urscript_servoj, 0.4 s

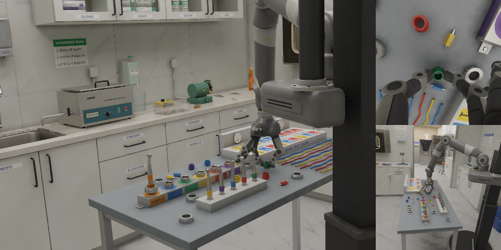R joints 1 61 -9 96 13 28 -70, 602 -82 858, 0 0 -100, 78 62 0, 17, tips 0 -22 175, 30 111 168, 0 18 177, -30 111 168. Torso joints 941. Base. Camera -856 693 1338, 94 -30 -19, -31 -95 -6
servoj([0.0259, 1.0703, -0.1601, 1.6763, 0.2319, 0.4923, -1.2256])
rq_move(227)
set_thumb([0.000, -0.022, 0.175])
set_index([0.030, 0.111, 0.168])
set_middle([0.000, 0.018, 0.177])
set_ring([-0.030, 0.111, 0.168])
set_torso([0.941])
set_base([0.000, 0.000, 0.0000])

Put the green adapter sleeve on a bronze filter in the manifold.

servoj([-0.0924, 0.9568, -0.1785, 1.7798, 0.2295, 0.5091, -1.1378])
rq_move(251)
set_thumb([0.000, -0.004, 0.168])
set_index([0.030, 0.108, 0.171])
set_middle([0.000, -0.009, 0.165])
set_ring([-0.030, 0.108, 0.171])
set_base([0.000, 0.000, -0.0001])
